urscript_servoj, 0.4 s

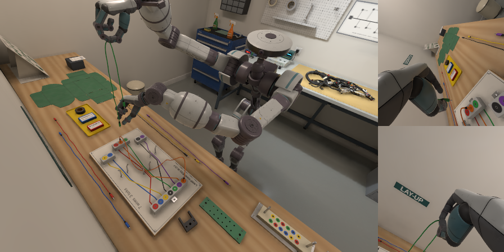R joints 147 43 -75 77 -114 73 -146, 922 -283 561, 42 0 -91, 91 1 42, 0, tips 24 50 134, 28 64 135, 9 55 78. L joints 116 2 -69 66 68 -50 -37, 915 -305 187, 60 -10 -80, 0 99 -12, 10, tips 22 -36 153, 23 -80 155, 9 -54 93. Torso joints 356. Base. Camera 1207 352 777, -59 -45 -67, -68 72 11
servoj([2.5648, 0.7445, -1.3149, 1.3355, -1.9841, 1.2699, -2.5565]) # right
rq_move(255) # right
set_thumb([0.024, 0.050, 0.134]) # right
set_index([0.028, 0.064, 0.135]) # right
set_middle([0.009, 0.055, 0.078]) # right
servoj([2.0163, 0.0282, -1.2086, 1.1573, 1.1833, -0.8800, -0.6541]) # left
rq_move(233) # left
set_thumb([0.022, -0.036, 0.153]) # left
set_index([0.023, -0.080, 0.155]) # left
set_middle([0.009, -0.054, 0.093]) # left
set_torso([0.356])
set_base([0.000, 0.000, 0.0000])

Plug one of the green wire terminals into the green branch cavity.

servoj([2.5640, 0.7443, -1.3148, 1.3350, -1.9838, 1.2689, -2.5567]) # right
rq_move(254) # right
set_thumb([0.028, 0.071, 0.120]) # right
set_index([0.033, 0.045, 0.121]) # right
set_middle([0.009, 0.056, 0.078]) # right
servoj([2.0151, 0.0069, -1.1991, 1.0951, 1.2040, -0.8642, -0.7089]) # left
rq_move(234) # left
set_thumb([0.022, -0.037, 0.153]) # left
set_index([0.023, -0.079, 0.155]) # left
set_middle([0.009, -0.055, 0.092]) # left
set_base([0.000, 0.000, 0.0001])
